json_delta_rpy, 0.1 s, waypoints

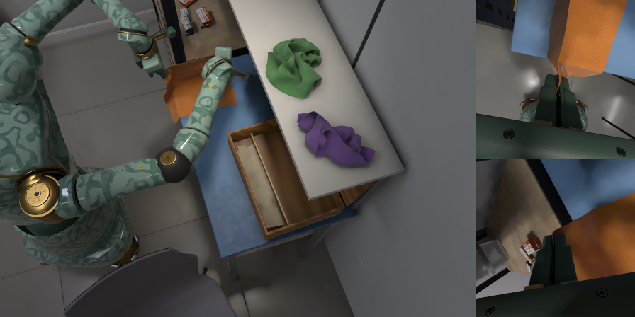R 751 21 113, 40 62 -67, -37 -56 -74, 2. L 547 55 125, 21 -3 -98, -15 -99 0, 2. Base. Camera 434 -704 1144, 18 35 -92, 90 -44 0

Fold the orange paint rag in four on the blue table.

{"right": {"position": {"x": -0.5, "y": -2.6, "z": -3.8}, "rotation": {"roll": -0.4, "pitch": 0.3, "yaw": 0.5}, "grip": 0.01}, "left": {"position": {"x": -0.6, "y": -2.9, "z": -4.7}, "rotation": {"roll": 0.0, "pitch": -0.1, "yaw": -0.4}, "grip": 0.00}}
